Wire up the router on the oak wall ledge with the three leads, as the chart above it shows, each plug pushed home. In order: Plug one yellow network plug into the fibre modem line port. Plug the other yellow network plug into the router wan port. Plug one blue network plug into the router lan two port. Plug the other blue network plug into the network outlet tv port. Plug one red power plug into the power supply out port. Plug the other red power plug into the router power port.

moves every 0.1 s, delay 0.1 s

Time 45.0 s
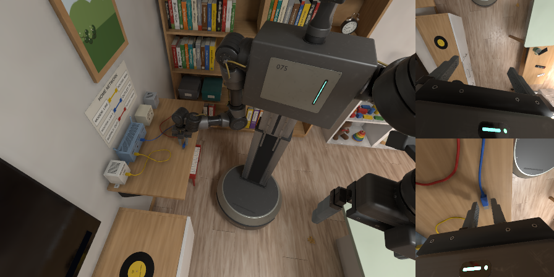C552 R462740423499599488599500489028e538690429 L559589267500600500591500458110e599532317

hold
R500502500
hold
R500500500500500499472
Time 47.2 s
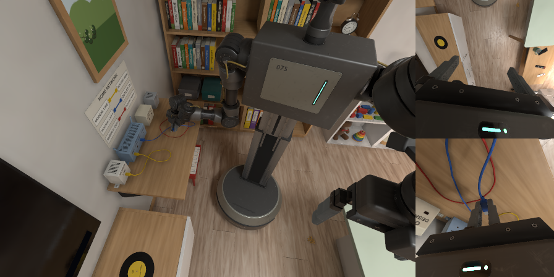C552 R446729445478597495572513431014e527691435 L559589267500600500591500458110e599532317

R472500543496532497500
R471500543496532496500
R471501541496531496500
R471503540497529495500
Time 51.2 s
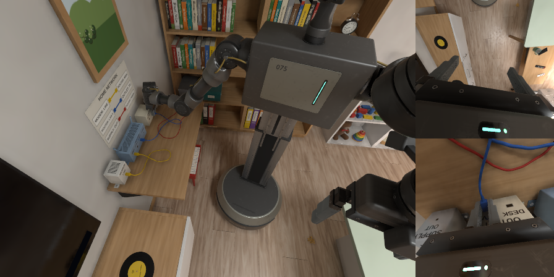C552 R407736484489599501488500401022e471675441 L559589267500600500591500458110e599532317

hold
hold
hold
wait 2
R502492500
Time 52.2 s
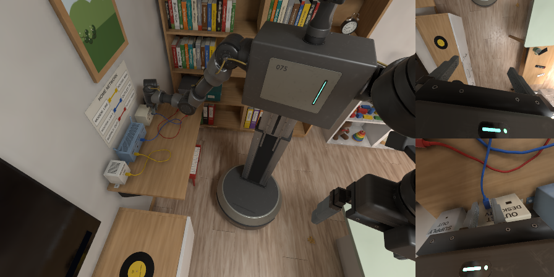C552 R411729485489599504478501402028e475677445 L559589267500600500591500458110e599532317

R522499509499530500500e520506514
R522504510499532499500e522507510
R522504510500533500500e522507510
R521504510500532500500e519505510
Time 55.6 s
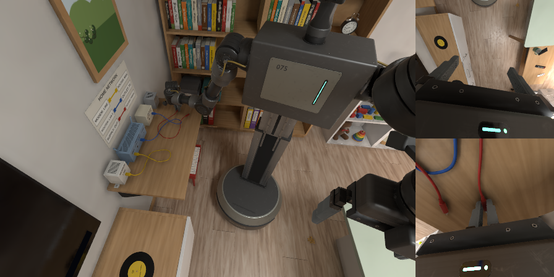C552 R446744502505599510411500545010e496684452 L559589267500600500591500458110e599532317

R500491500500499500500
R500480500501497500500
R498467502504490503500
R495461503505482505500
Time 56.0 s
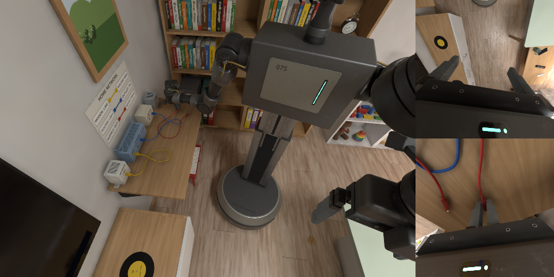C552 R446740502504599511410499543010e499684456 L559589267500600500591500458110e599532317

R491472503503474502500
R487488504500469498500
R484498505498467496500
R484500506498466496500
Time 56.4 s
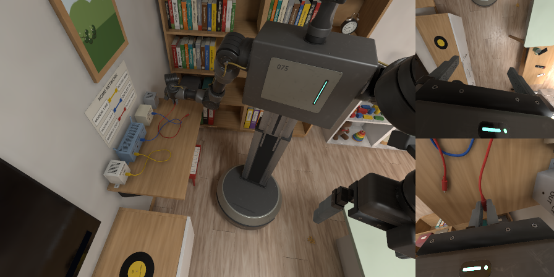C552 R442729503497599515401496509010e504683461 L560589267500600500591500458110e599532317

R485501506498466497500
R486500507499466498500
R487500507500466499500
R486500506500466500500
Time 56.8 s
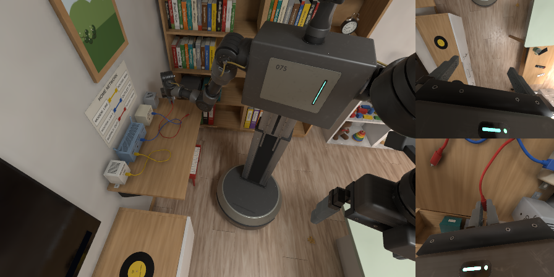C552 R435729506496599510408500460010e497683457 L559589267500600500591500458110e599532317

R486501505500466501500
R485501505500466501500
R485501506500466500500
R485502506500467500500
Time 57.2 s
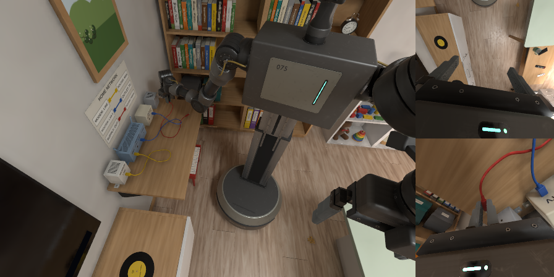C552 R429730508491599506440500420010e491682454 L559589267500600500591500458110e599532317

R481506507500471500500
R477511507500476500500
R478513506500484500500
R483511504500492501500
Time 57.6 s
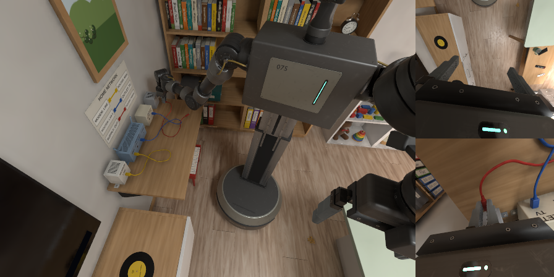C552 R421733511490599502480500402010e482677456 L560589267500600500591500458110e599532317

R491506502501496501500
hold
R501499500500500500500
hold
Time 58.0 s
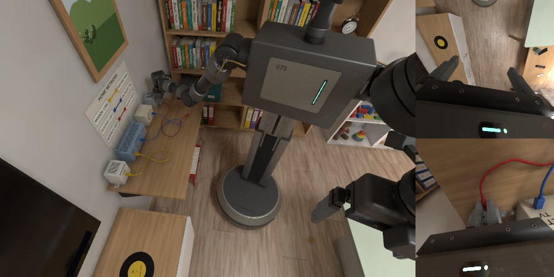C552 R416736512489599502488500401010e478675458 L559589267500600500591500458110e599532317

hold
R499501505
R497500508500501500500
R496499508
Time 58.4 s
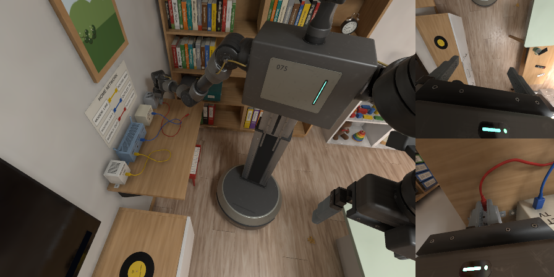C552 R416736512489599501488500401010e478674458 L559589267500600500591500458110e599532317

R496499506
R496500503
R495499501
R495500500
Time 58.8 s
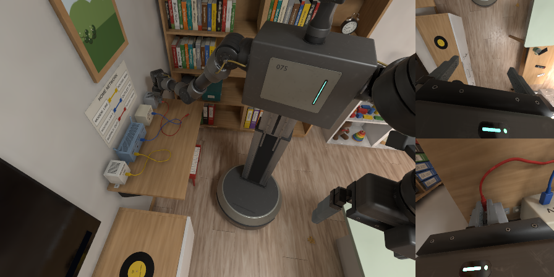C552 R414736515489599501487500401010e475672461 L559589267500600500591500458110e599532317

R494500501
R492501502
R491501502
R488501503
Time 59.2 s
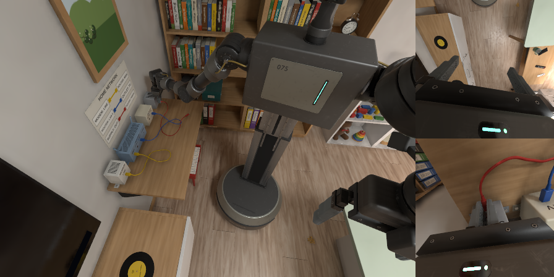C552 R413735515490599501487500401010e474670462 L560589267500600500591500458110e599532317

R487501503
R487501503
hold
R495501502
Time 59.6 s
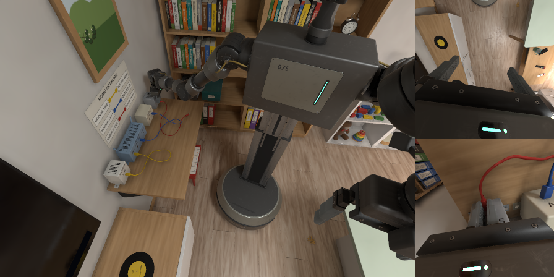C552 R411735515491600501487499401010e472668463 L560589267500600500591500458110e599532317

R499501501
R501501501
R502501500
hold
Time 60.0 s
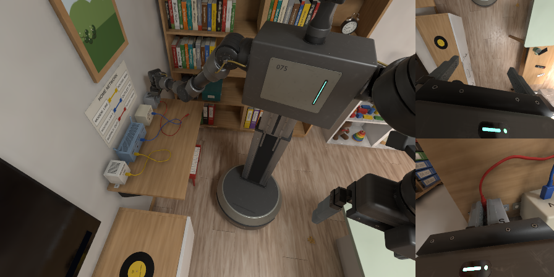C552 R411735515490599501487500401010e473670462 L559589267500600500591500458110e599532317

hold
hold
hold
R502501500500500499518
hold
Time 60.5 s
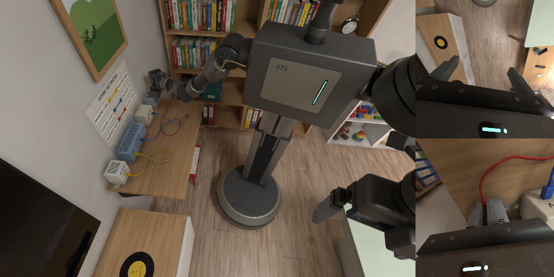C552 R411736515489599502487500401010e473670462 L559589267500600500591500458110e599532317

hold
hold
hold
hold
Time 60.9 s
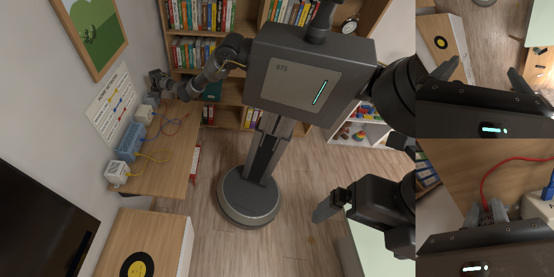C552 R411736515489599502487500401028e473670462 L559589267500600500591500458110e599532317

hold
hold
R502491499
R506482499500502501500
R513479495500510501500
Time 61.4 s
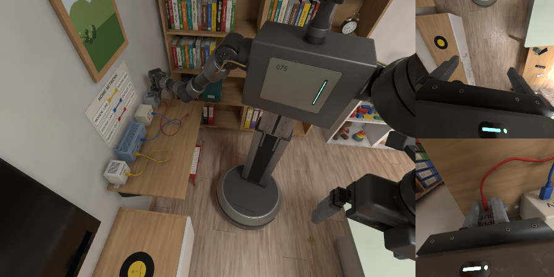C552 R412733515490599502487500401028e474670462 L559589267500600500591500458110e599532317

R520482490500520500500
R524491487499528500500
R525499486499532500500
R526504485500534500500
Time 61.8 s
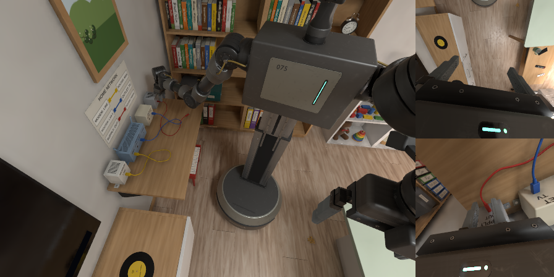C552 R421727511489599505457500410028e481677457 L559589267500600500591500458110e599532317

R525505485500534500500
R525504486499534500500
R525503486499533499500
R526504486500533500500
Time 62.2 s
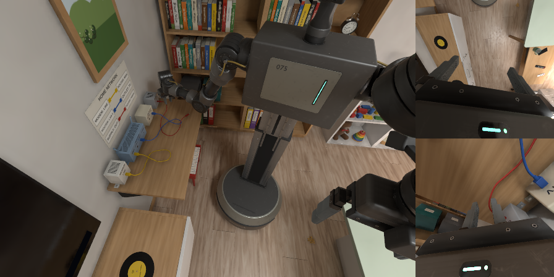C552 R431729505493599509418499442028e493682455 L559589267500600500591500458110e599532317

R526504486500533500500
R525504485501533501500
R525504486502533503500e528502509
R525504486501533504500e528501509
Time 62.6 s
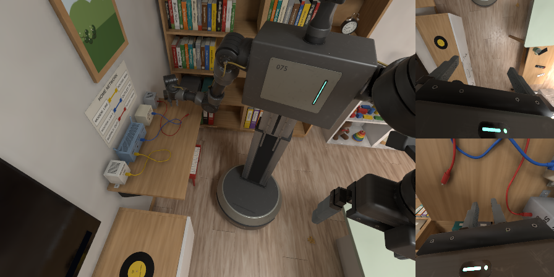C552 R442731499497599513401498488028e505685457 L559589267500600500591500458110e599532317

R525503486501533503500e528499511
R525504486499533501500e526497511
R525504486497533500500e523497510
R524503486496532499500e520498507
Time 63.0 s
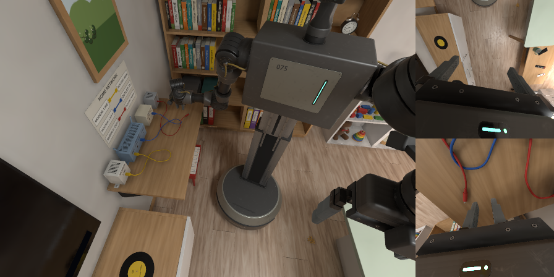C552 R453732494499599514407494536028e517685462 L559589267500600500591500458110e599532317

R522503487496530498500e517497507
R517502490497523498500e511497505
R511502494498515498500e507499501
R505501497499507499500
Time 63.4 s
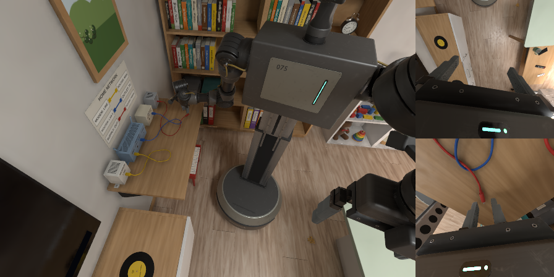C552 R462734489506599509428499569028e524683465 L559589267500600500591500458110e599532317

hold
hold
hold
R500504501500498500500
R501510501500497499500
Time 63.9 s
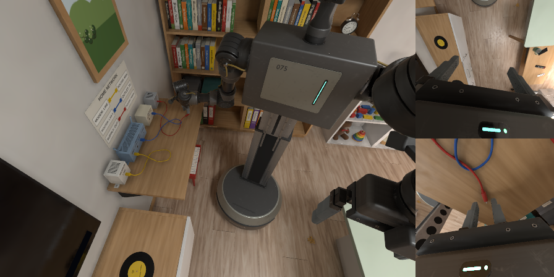C552 R463734488507599508430499572028e525684465 L559589267500600500591500458110e599532317

R501517500500496499500
R501522500499496500500
R500519500
R500513499
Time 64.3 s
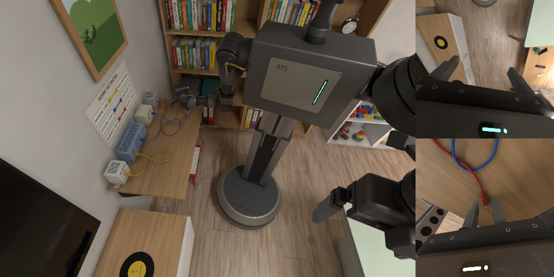C552 R463740489508599507427501568028e522686457 L559589267500600500591500458110e599532317

R500506500501500500500
hold
hold
R500500500500500500472
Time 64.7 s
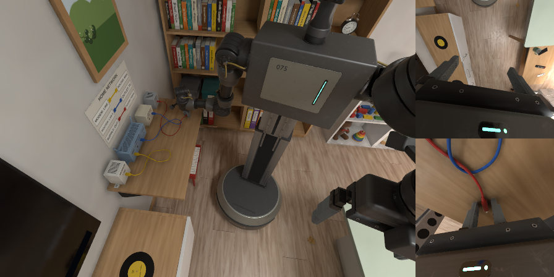C552 R463744489508599508426501568028e520688453 L559589267500600500591500458110e599532317

R500500500
hold
hold
hold
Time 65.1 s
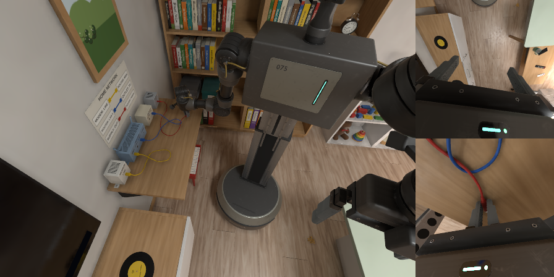C552 R463744489508599508426501568011e520688453 L559589267500600500591500458110e599532317

hold
R500491500500499500500
R499481500501497500500
R496469497504491503500
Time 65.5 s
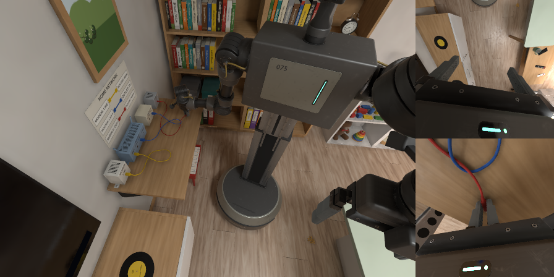C552 R463742489508599508426500567011e521687454 L559589267500600500591500458110e599532317

R492462492506485505500
R485471483506477505500
R479486477505470504500
R474496474505467503500
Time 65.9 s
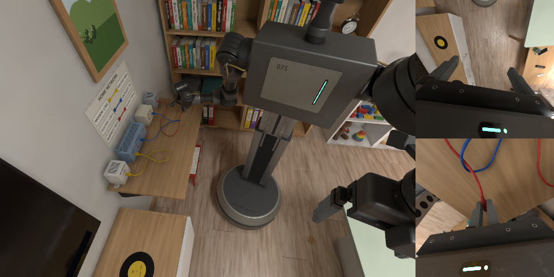C552 R458729484498599517411490544011e528683466 L560589268500600500591500458110e599532317

R473500473504468502500
R473501473502468499500
R474501474501468497500
R474500474501467497500
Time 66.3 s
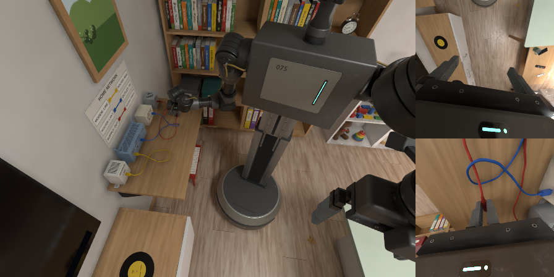C552 R447729472489598518401489497011e526685460 L559589267500600500591500458110e599532317

R474500474501467497500
R474501474500468497500
R474501474500468497500
R474500473501468497500
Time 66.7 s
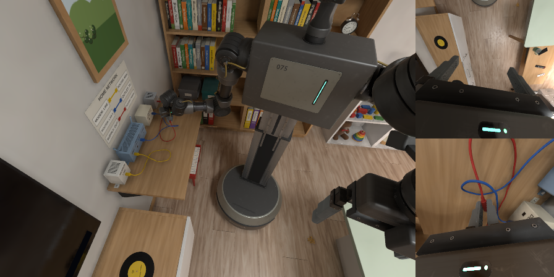C552 R437729460486598513413494451011e518688452 L559589267500600500591500458110e599532317

R475500474501468497500
R475501474500467497500
R474501473500467497500
R472502474500468496500
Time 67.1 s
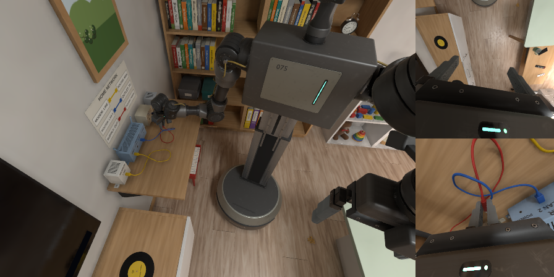C552 R426730449485599507447498415011e509689443 L559589267500600500591500458110e599532317

R471504477500471496500
R470509483499479497500
R471512491500486498500
R477511496500492500500
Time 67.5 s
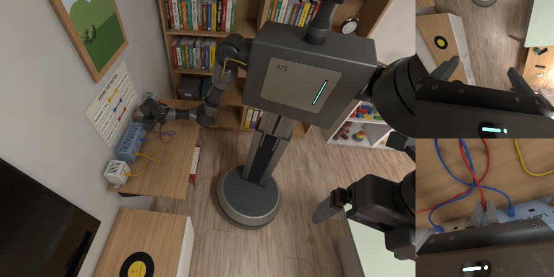C552 R413733440489599502481500402011e497688434 L559589267500600500591500458110e599532317

R483508498500495500500
R491504499
hold
R500499500500500501500
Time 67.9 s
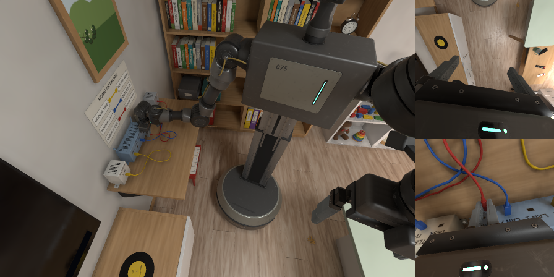C552 R407736439490599502488501401011e489685431 L559589267500600500591500458110e599532317

hold
hold
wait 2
R499500503
R498500507499501500500
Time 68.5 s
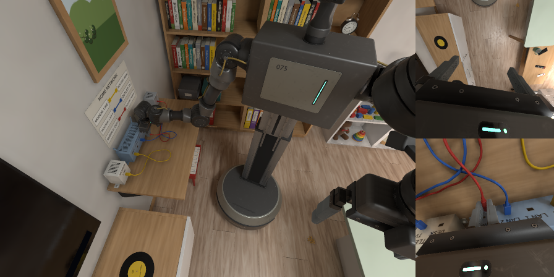C552 R407736439489599502488500401011e490685431 L559589267500600500591500458110e599532317

R497499507
R496499505
R495500503
R495500501
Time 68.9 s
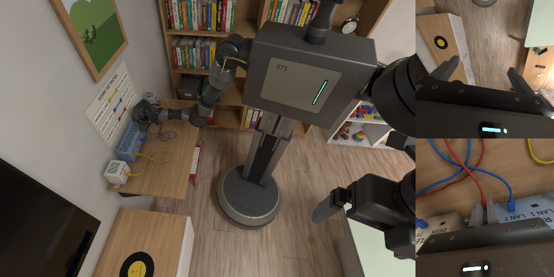C552 R406736441489599501487500401011e488685430 L559589267500600500591500458110e599532317

R495500501
R494499501
R493500501
R491500502
